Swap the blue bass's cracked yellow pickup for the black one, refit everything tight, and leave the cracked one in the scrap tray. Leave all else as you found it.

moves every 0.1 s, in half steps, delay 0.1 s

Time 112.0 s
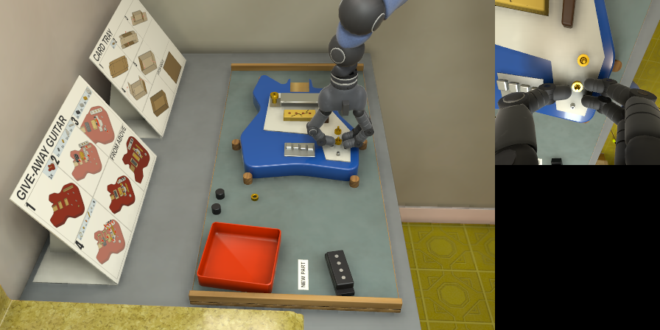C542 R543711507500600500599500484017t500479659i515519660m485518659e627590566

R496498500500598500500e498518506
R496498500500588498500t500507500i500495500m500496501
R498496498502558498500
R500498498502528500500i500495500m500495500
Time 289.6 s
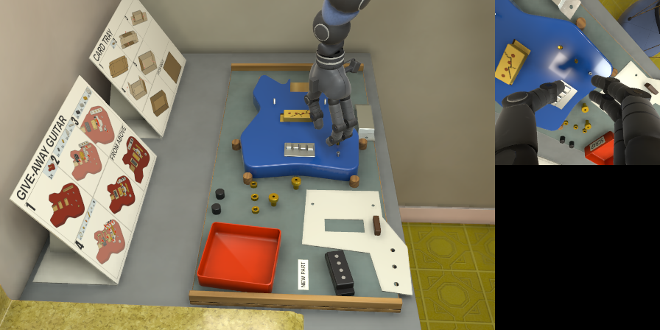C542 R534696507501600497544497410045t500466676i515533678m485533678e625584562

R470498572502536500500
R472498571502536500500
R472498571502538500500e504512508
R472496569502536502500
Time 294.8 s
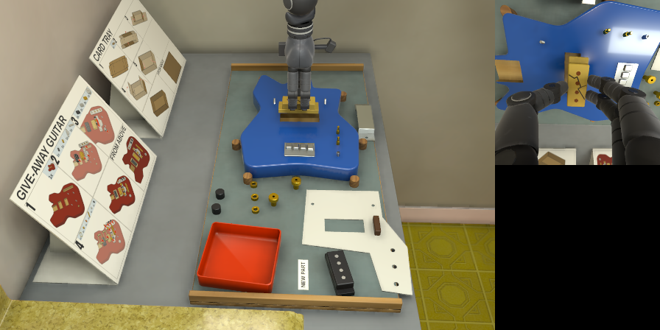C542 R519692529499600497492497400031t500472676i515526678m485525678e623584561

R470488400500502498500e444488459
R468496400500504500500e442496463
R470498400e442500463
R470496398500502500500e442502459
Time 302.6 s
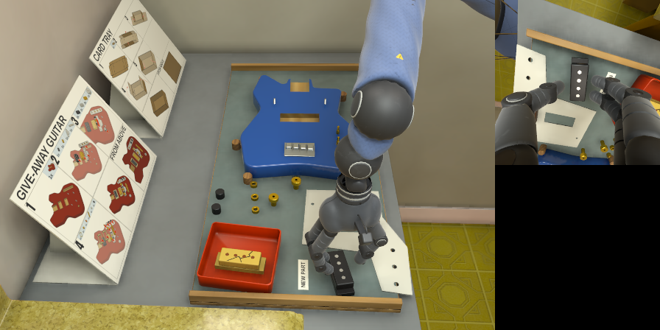C542 R534708416497600500401497487046t500465676i515533678m485533678e571589513

hold
R498502500
R498506502
R498508502
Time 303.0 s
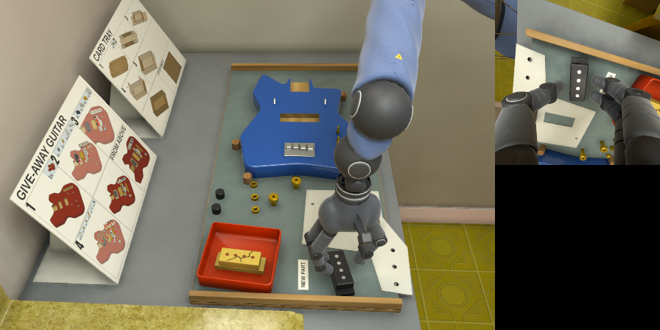C542 R533709417497600499401497486046t500465676i515533678m485533678e571590514

R498506502
R500506500
R500508500
R500510498
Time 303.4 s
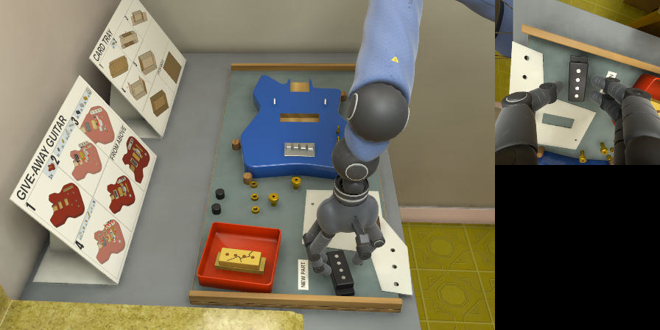C542 R533711418497600499401497486046t500465676i515533678m485533678e571591514

R502508498
R502508498
R502508498
R500508496
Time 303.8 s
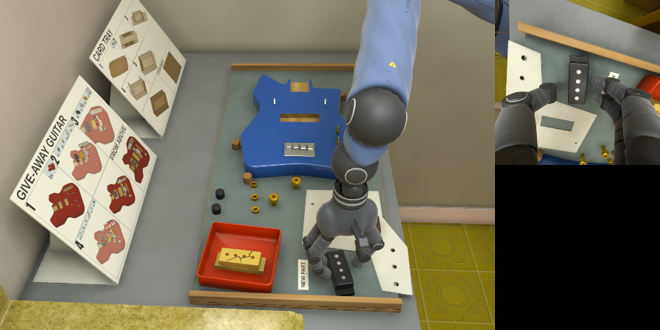C542 R533714418497600499401497486046t500465676i515533678m485533678e570593514

R500506496
hold
R502500498
hold
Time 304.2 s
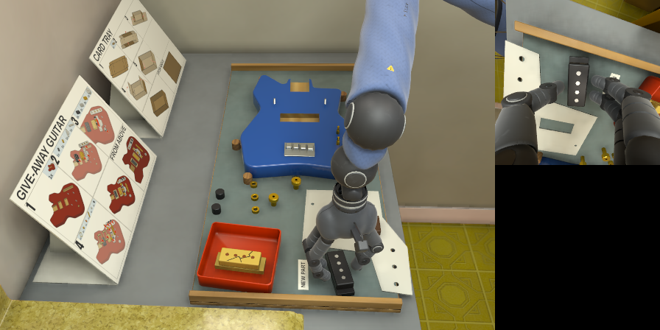C542 R533715418497600499401497486046t500465676i515533678m485533678e569594514

hold
Rt500504500i500496500m500496500
Ri500495500m500495500
Rt500505500m500495500
Rt500504500i500495500m500495500
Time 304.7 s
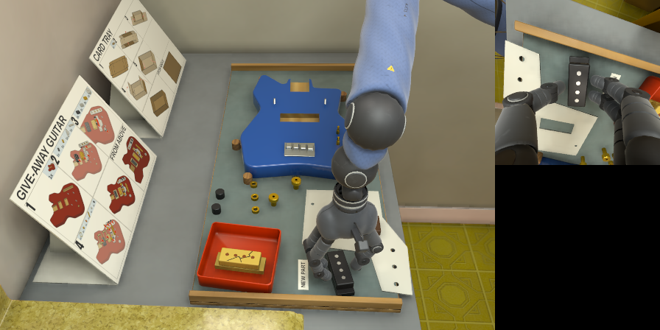C542 R533715418497600499401497486039t500469676i515530678m485530678e569594514

Rt500504500i500495500m500495500
Rt500504500i500495500m500495500
Rt500501500i500499500m500499500
Rt500505499i500497499m500497499
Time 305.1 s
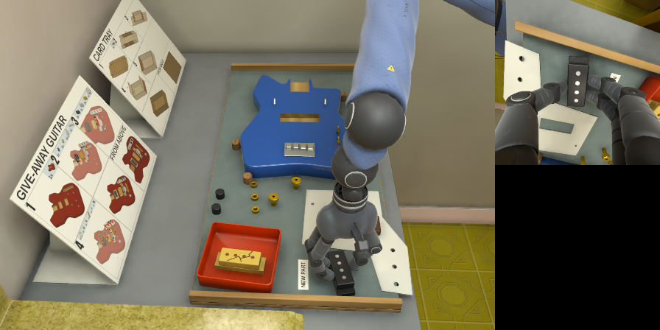C542 R533715418497600499401497486032t500472677i515526678m485526678e569594514

Rt500509497i500494498m500494498
Rt500512496i500491497m500491497
hold
Rt500512496i500491497m500490497
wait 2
R500476498
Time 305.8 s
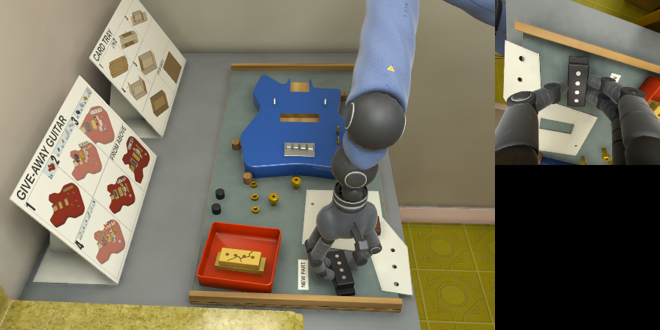C542 R533714418497600499401497486031t500473676i515526678m485526678e569594514

R500454498e514470499
R502430498e522454499
R502416502e528452504
R497414522500492498500e537454520
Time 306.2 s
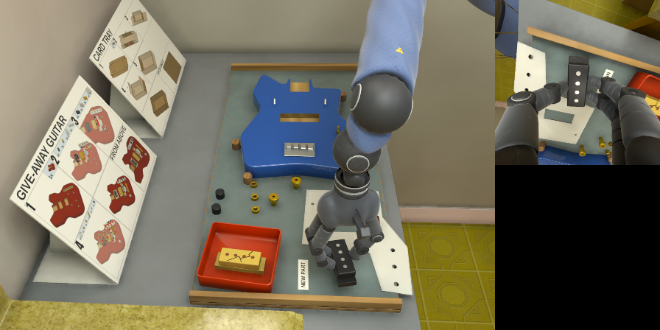C542 R533701418497600499401497486031t500473676i515526678m485526678e574585515

R493426548500484498500e548454535
R492456576500476500500e564444542
R491482592500470500500e565458550
R490494598500468500500e557486559
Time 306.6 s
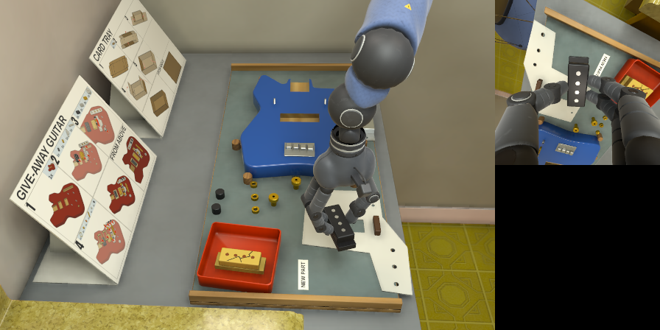C542 R531691433497600499405497470031t500473676i515526678m485526678e587574524

R488498597500468500500e548502563
R488498599502466500500e547506559
R490498598502466500500e549504555
R491496596502468500500e549504551
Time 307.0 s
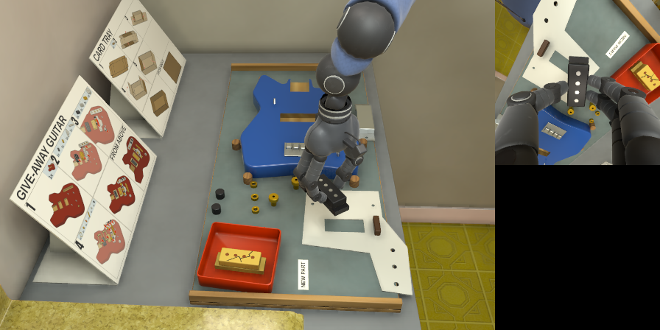C542 R529691458498600498417497444031t500473676i515526678m485526678e599574537

R488496597502468500500e547506551
R488498597500468500500e546506545
R488498597500468500500e544504541
R488496597502466502500e542506536
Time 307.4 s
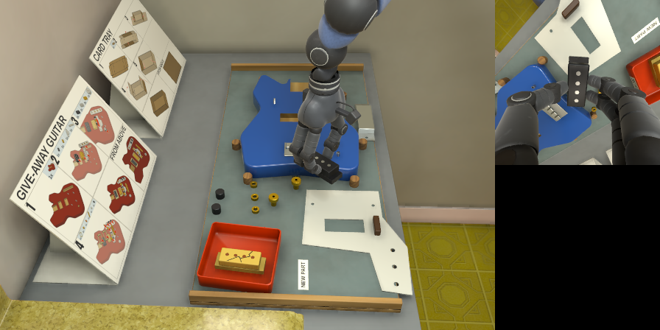C542 R526691480499600497433497426031t500473676i515526678m485526678e609575546

R490496598502466502500e538506532
R490498598502468500500e536506530
R488496597502468500500e530512530
R488496597502466500500e528522532
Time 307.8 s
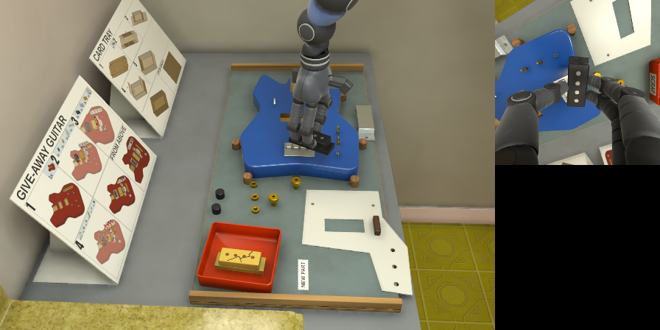C542 R524691500499600497451497413031t500473676i515526678m485526678e618576553

R488498597502466500500e526518528
R488498597502468502500e523510519
R491496596502468502500e521504515
R491496588502470500500e513504511
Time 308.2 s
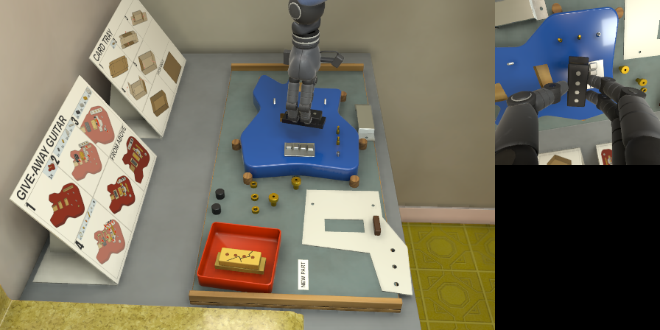C542 R522691522499600497475497403031t500473676i515526678m485526678e624579558

R492498578502474500500e506504506
R492510562502480500500e502510506
R495522544502484500500e498516508
R499528526502490500500e494518508
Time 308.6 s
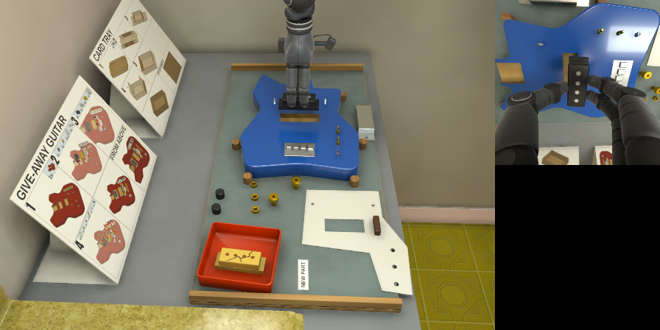C542 R521695537500600497492497400031t500473676i515526678m485526678e625580560

R499524510e494516506
R500514500
hold
hold
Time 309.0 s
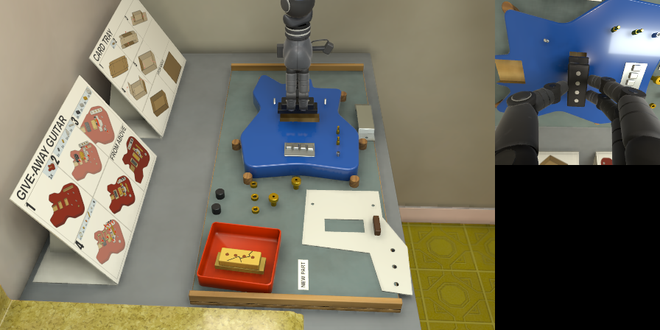C542 R520698538500600497492497400031t500473676i515526678m485526678e624582560

hold
R506508496
R510520497500498502500
R510522499
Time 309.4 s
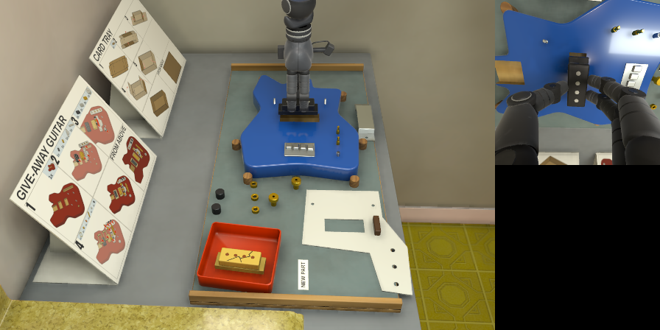C542 R521701538500600497493497400031t500473676i515526678m485526678e625583561

R508516496
R504506496
hold
R500496498
